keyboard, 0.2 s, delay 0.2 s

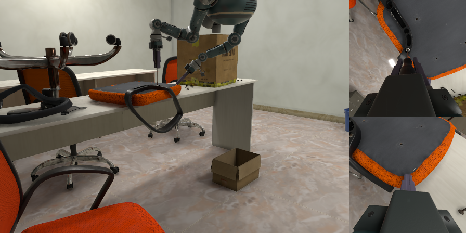R 17 243 1809, -71 71 -1, -2 0 100, 0. L -103 118 1616, 1 100 1, -50 0 87, 30. Camera 1075, 0 25 97, 100 1 0

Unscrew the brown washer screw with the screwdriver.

L> a1 q25 x30
